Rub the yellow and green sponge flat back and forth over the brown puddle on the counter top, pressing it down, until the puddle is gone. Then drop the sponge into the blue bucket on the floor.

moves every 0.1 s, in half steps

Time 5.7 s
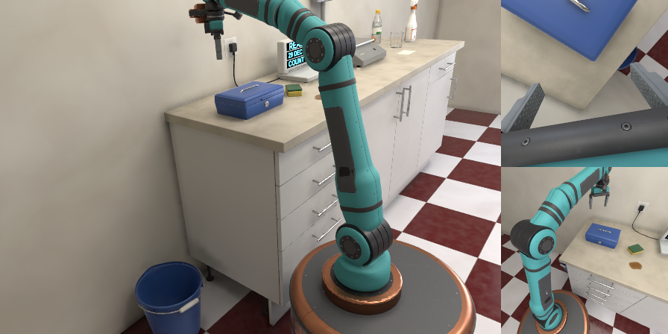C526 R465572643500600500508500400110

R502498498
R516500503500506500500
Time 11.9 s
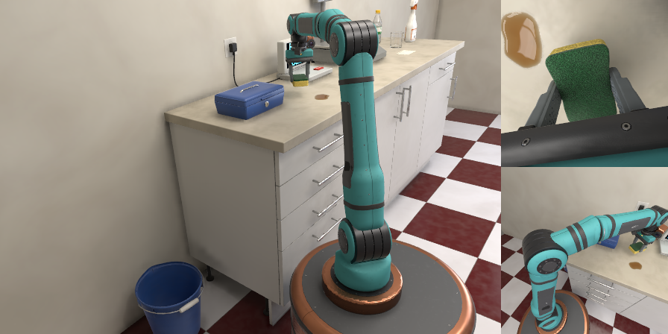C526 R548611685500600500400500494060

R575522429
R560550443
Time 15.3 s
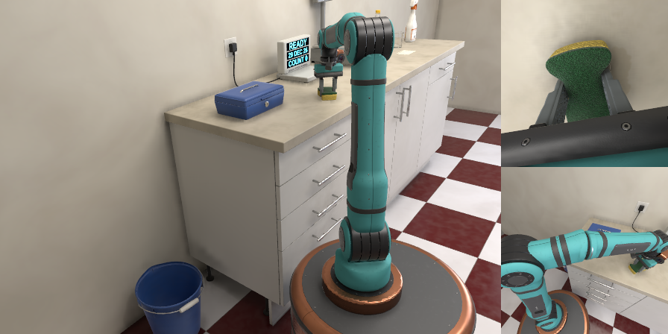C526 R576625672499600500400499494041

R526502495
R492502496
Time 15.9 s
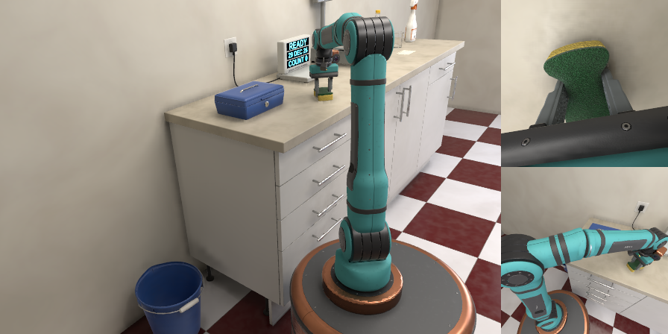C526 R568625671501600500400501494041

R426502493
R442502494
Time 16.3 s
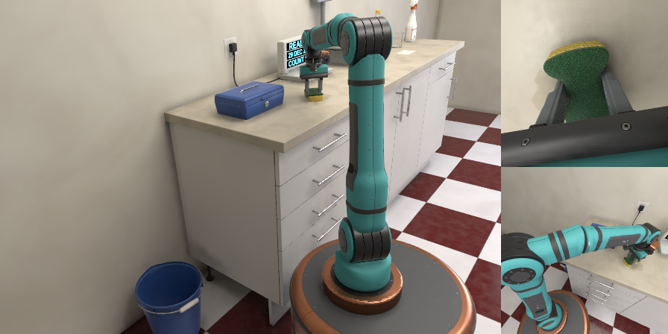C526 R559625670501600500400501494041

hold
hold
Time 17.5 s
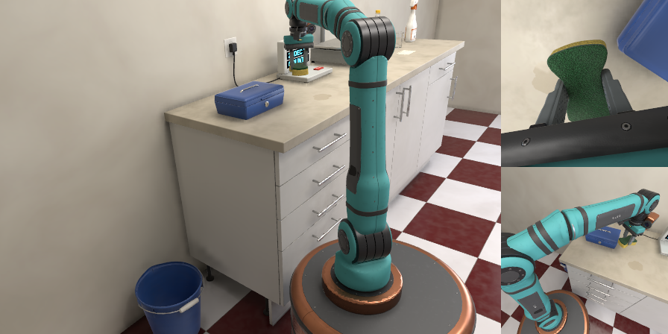C526 R543593661500600500400500494041

R358482408
R354494406
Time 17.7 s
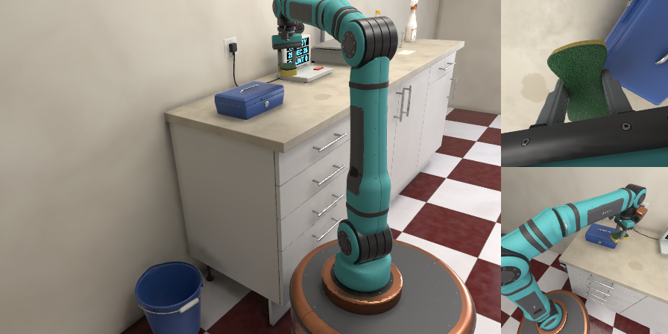C526 R528590652501600500400501494041

R354498406
R352500406
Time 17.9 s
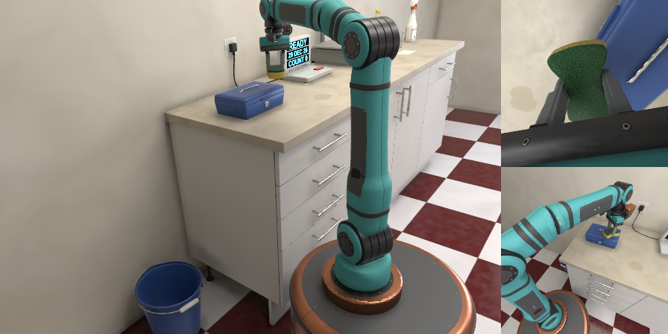C526 R516590644501600500400501494041

R352500406
R352500406
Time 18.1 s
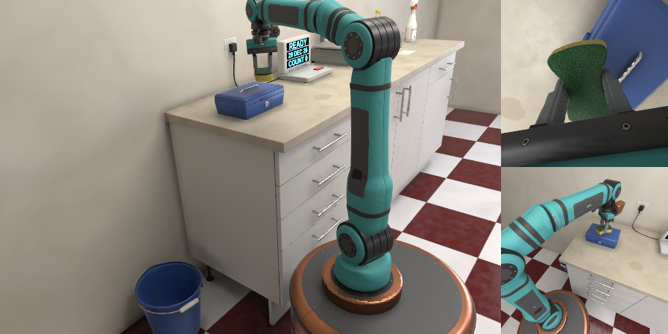C526 R503590637501600500400501494041

R352500406
R352502406
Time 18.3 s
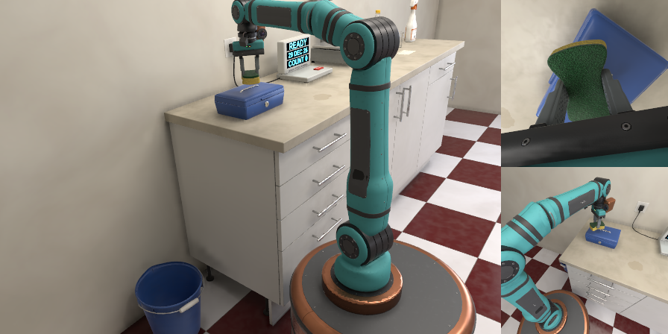C526 R491590629501600500400501494041

R352504406
R354510406502500502500
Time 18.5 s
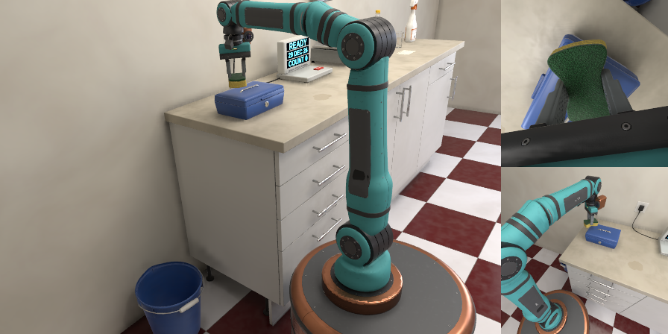C526 R478591621501600500400501494041

R354520408504500500500
R356532410504500500500
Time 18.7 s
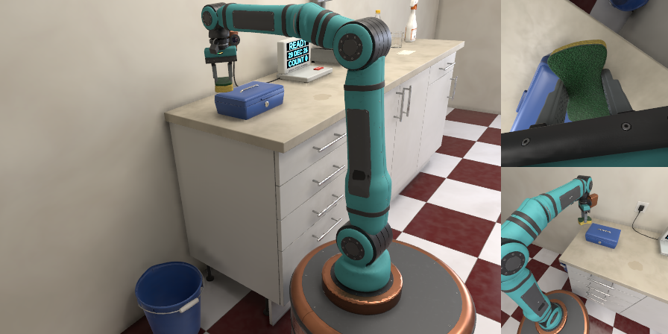C526 R466593614501600502400501494041

R356542412506500500500
R360556414506500500500
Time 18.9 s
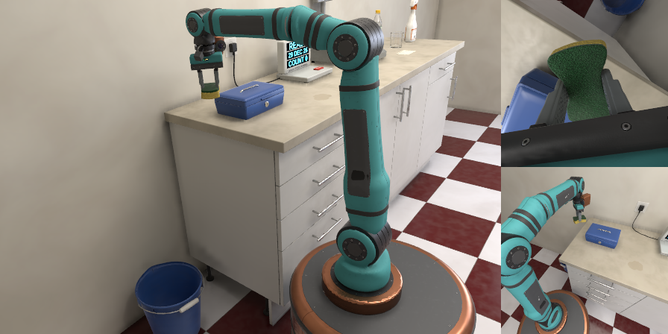C526 R454596607502600504400502494041

R364570416508500500500
R373586421508500498500
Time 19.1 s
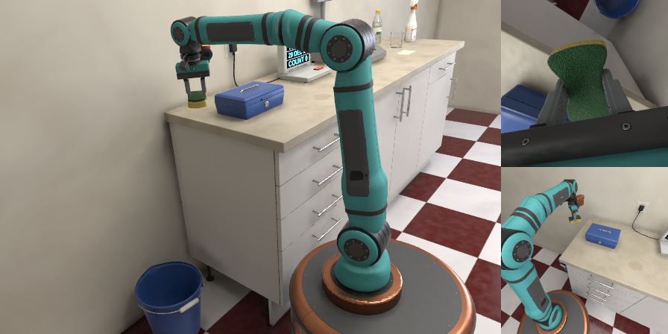C526 R443602600503600506400503494041

R381602427508500498500
R391616433508500498500
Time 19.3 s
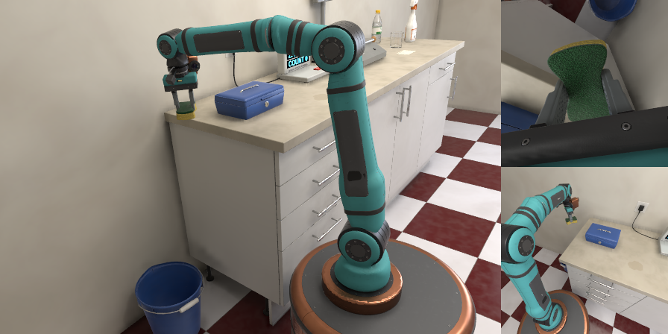C526 R436608595504600508400504494041

R401628438508500498500
R414638446508500498500
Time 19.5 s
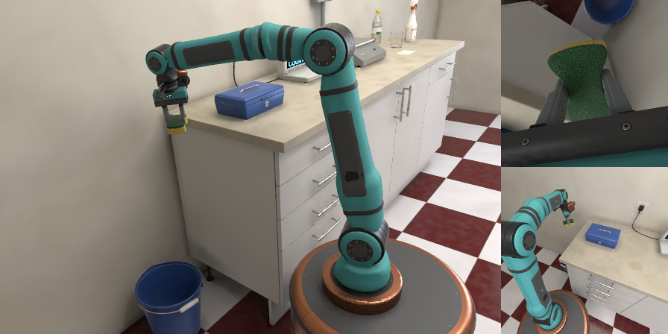C526 R425621589505599511400506494041

R424644453508500498500
R436652461508500500500
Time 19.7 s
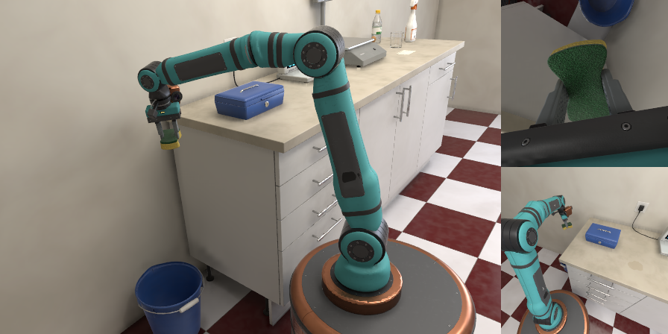C526 R418634585506599513400507494041

R447656466510500500500
R457662472510500500500
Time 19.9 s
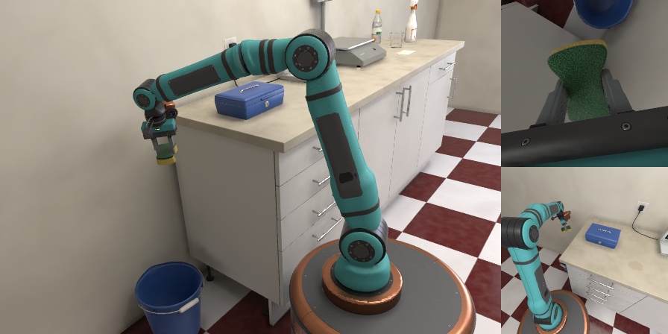C526 R414647583506598516400507495041

R463666476510500498500
R469666479508500498500
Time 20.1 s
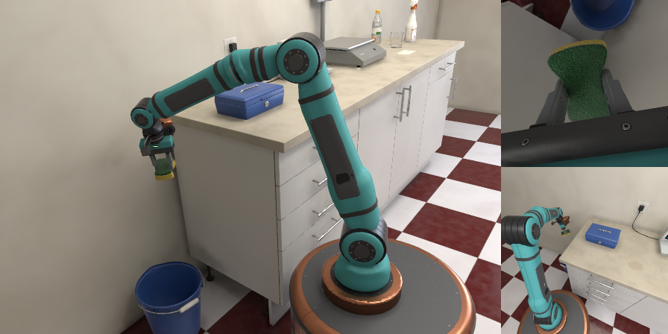C526 R411661581507598519400508495041

R473666483508500498500
R477666485508500498500
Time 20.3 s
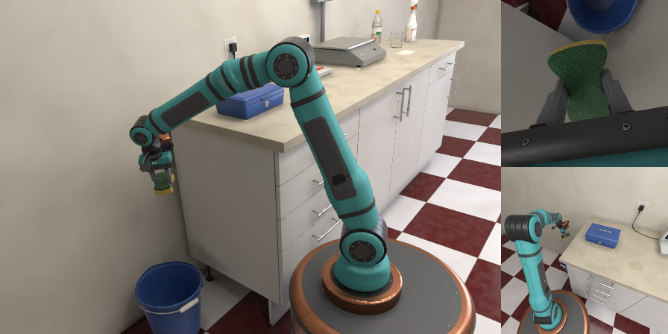C526 R408676579508597521401509495041

R477668485510500498500
R477668485510500498500
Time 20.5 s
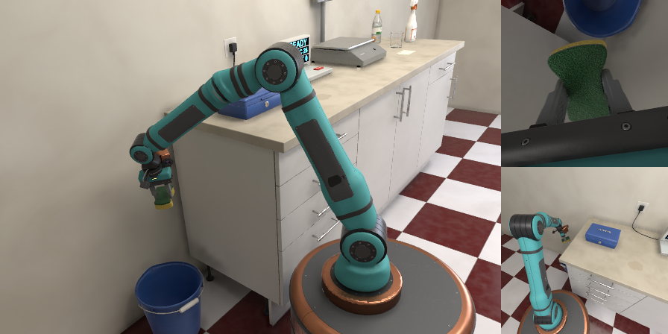C526 R406690578509597524401510495041

R477668485508500498500
R479668485508500498500
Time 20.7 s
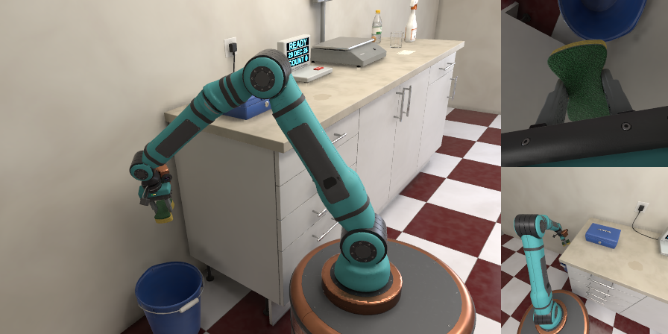C526 R404704577510596526401512496041

R479668485
R479668487506498500500
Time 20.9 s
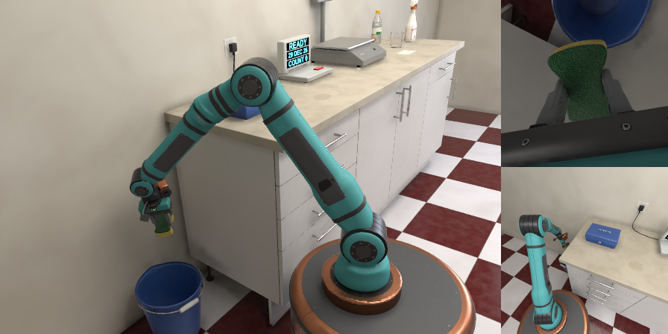C526 R402719576511595528401512496041

R481670487
R483670487502500500500
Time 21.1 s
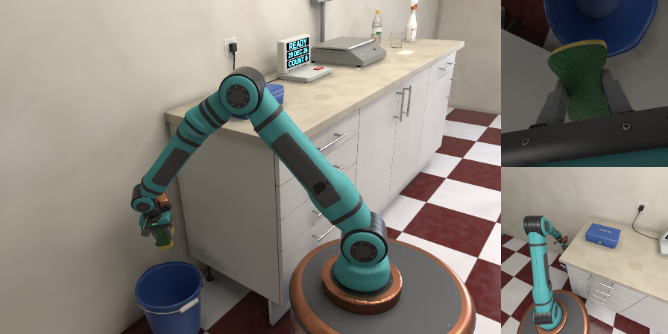C526 R401733575511595529401512496041

R483670487
R486666489
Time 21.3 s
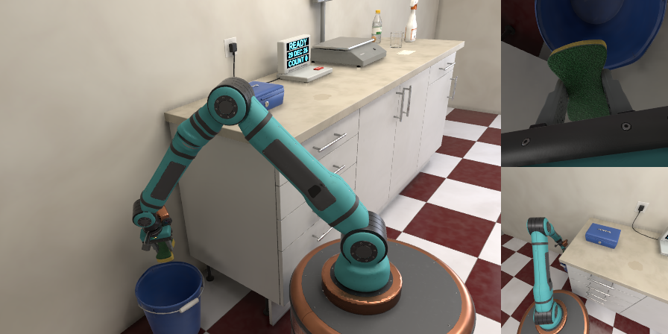C526 R399748574511595529401513496041

R488662491
R492646492
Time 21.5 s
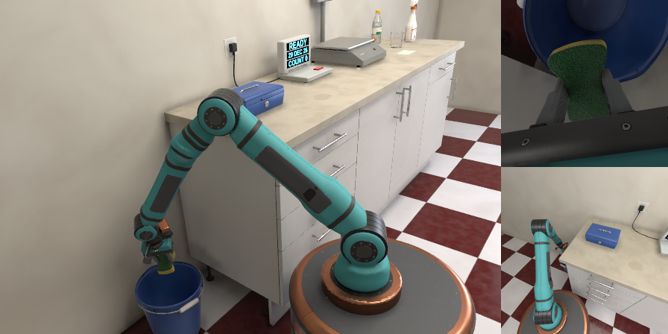C526 R398758574511595529401513496041

R494626494
R496594496
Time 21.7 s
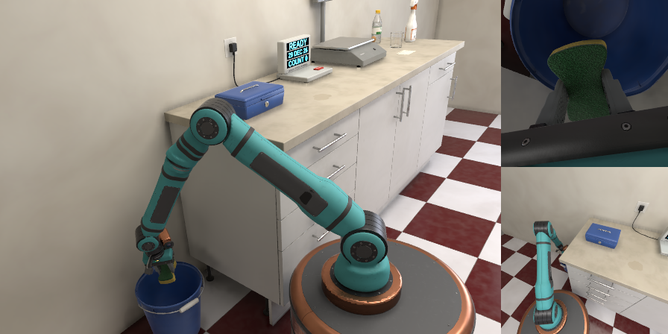C526 R398772573511595529401513496041

R498566498
R500536500
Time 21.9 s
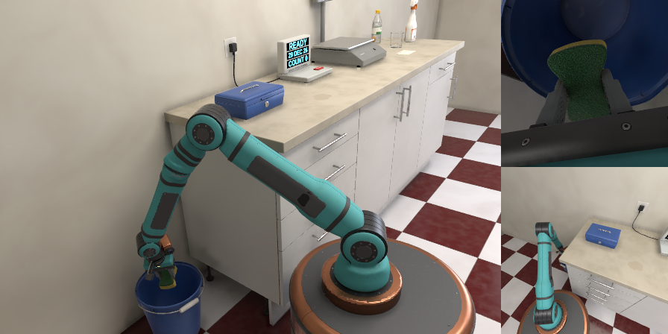C526 R397778573511595529401513496041

hold
hold
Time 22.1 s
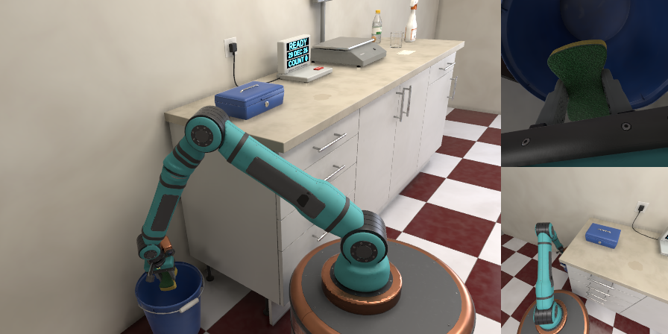C526 R397779573511595529401513496041

hold
hold
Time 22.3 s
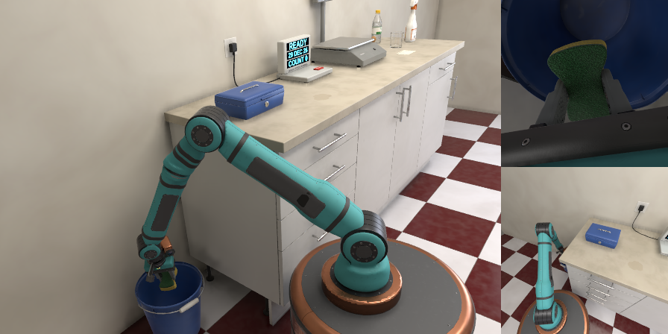C526 R397779573511595529401512496041

hold
hold
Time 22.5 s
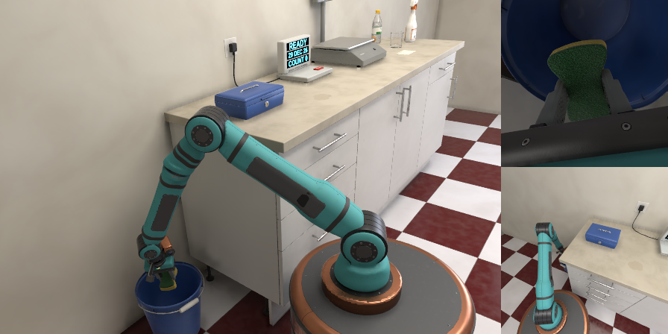C526 R397779573511595529401512496041

R500496500
hold
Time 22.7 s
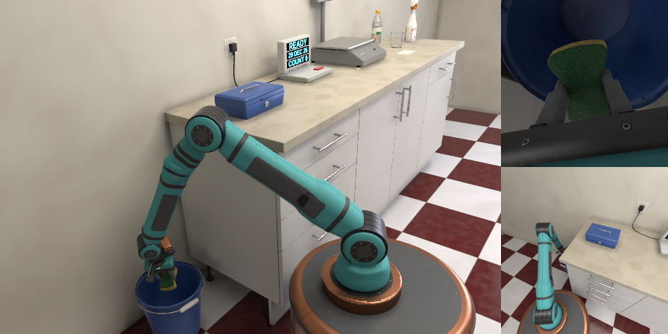C526 R397779573511595529401512496041

hold
R500496500500500500540
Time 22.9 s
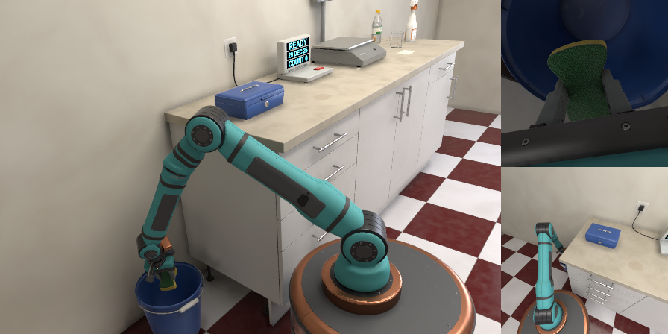C526 R397779573511595529401512496041

R500496500500500500540
R500496500500500500540
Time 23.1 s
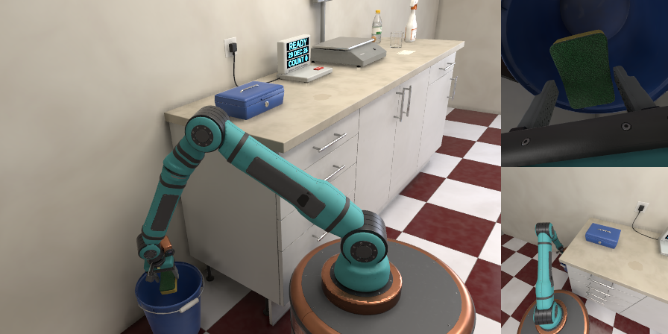C526 R397779573511595529401513496082

R502498500500500500539
hold
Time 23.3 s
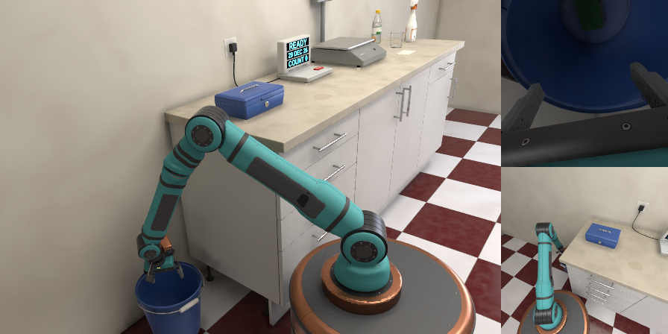C526 R397779573511595529401513496110

hold
R498486492498500502500
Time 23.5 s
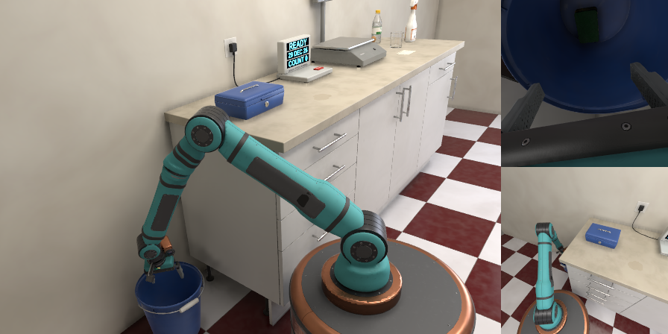C526 R397779573511595529401513496110

R493466482492500504500
R488436464484500507500
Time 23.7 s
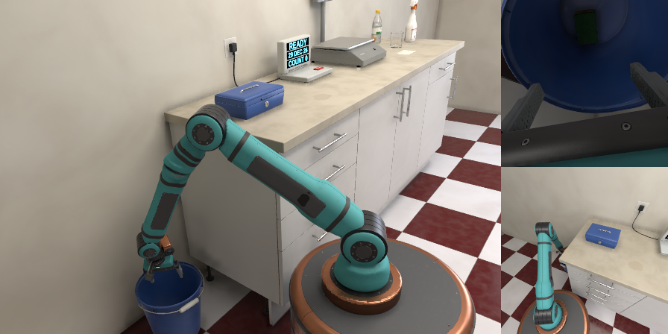C526 R397776572510596527401511496110

R484408451474500509500
R479392439466500511500
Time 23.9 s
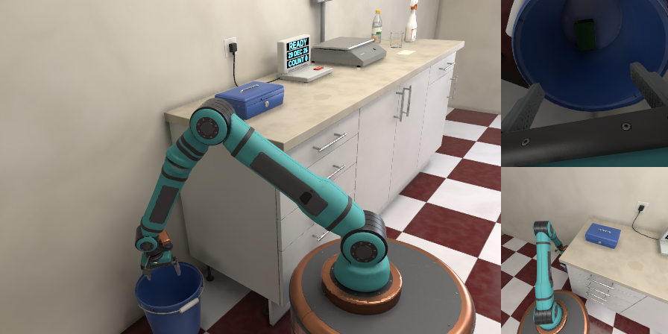C526 R396771569508597522401509495110

R475384435465500514500
R477396441469500513500
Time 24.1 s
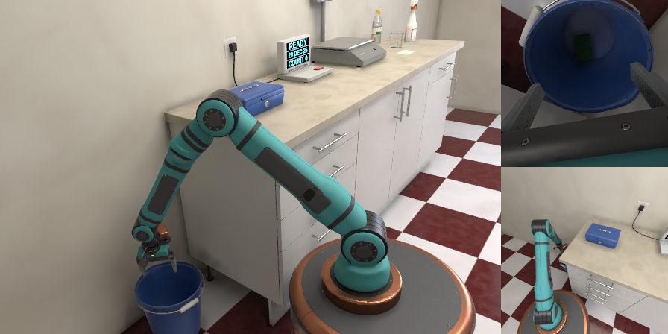C526 R393759562504599509400504494110

R482416453474500509500
R489444468484500507500
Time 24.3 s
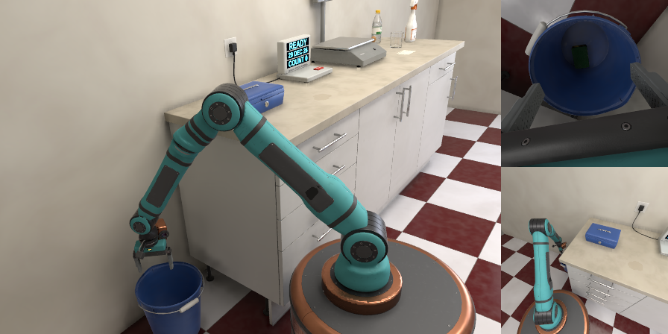C526 R392753558501600503400501494110

R495470484
R498486492496500502500
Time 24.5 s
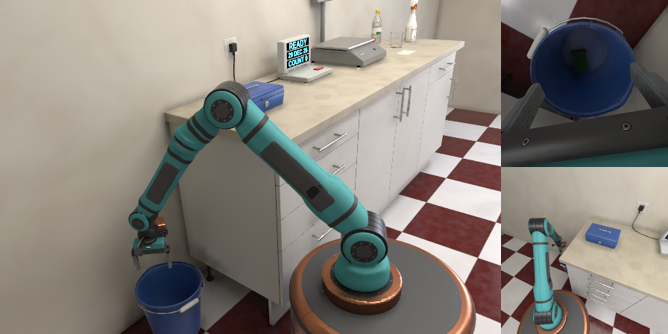C526 R391751557500600501400500494110

hold
hold
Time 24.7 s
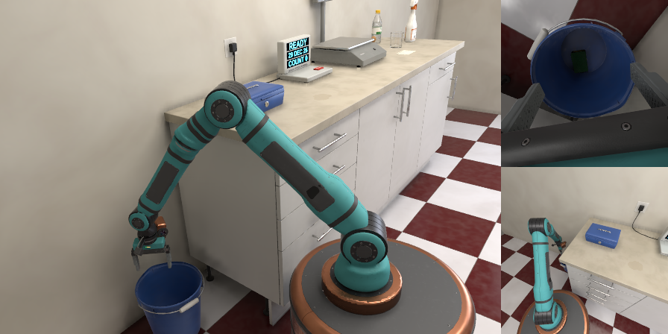C526 R391750557500600500400500494110

hold
hold
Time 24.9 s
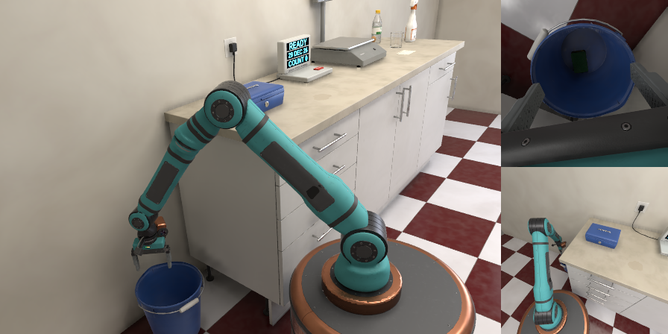C526 R391750557500600500400500494110

hold
hold
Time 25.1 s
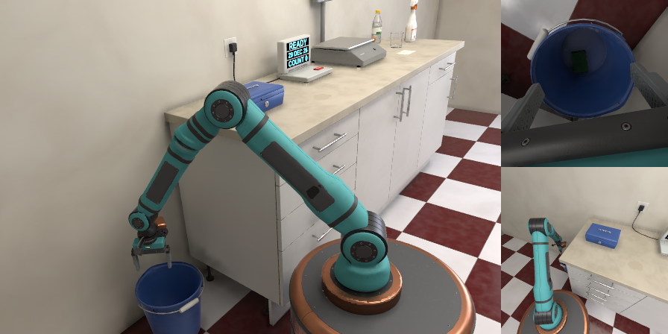C526 R391750557500600500400500494110

hold
hold
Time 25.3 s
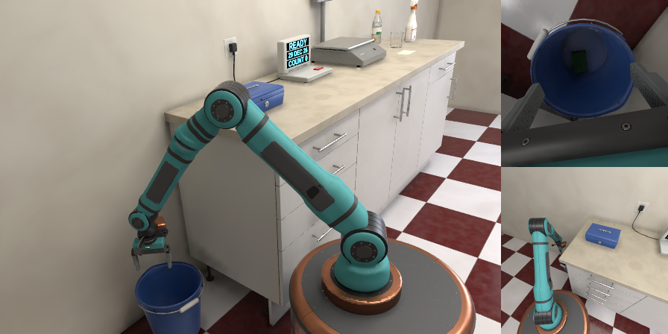C526 R391750557500600500400500494110

hold
hold
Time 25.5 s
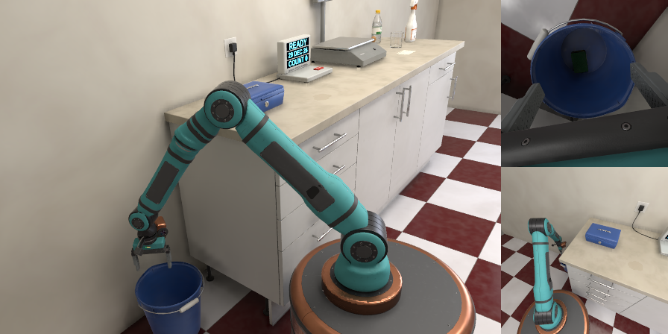C526 R391751557500600500400500494110

hold
hold
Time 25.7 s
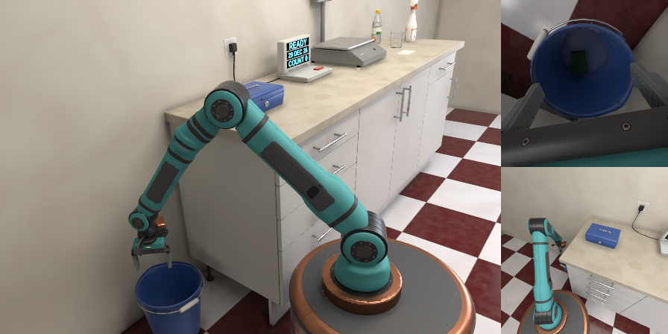C526 R391751557500600500400500494110

hold
hold
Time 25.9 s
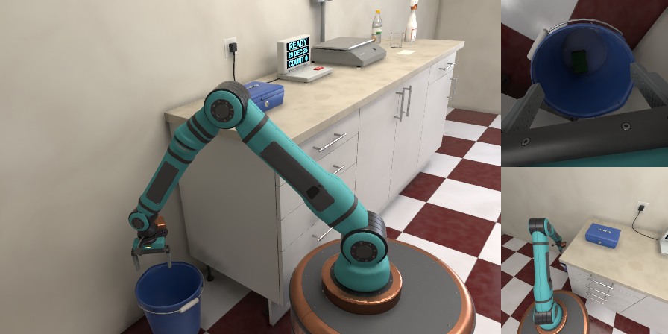C526 R391751557500600500400500494110

done
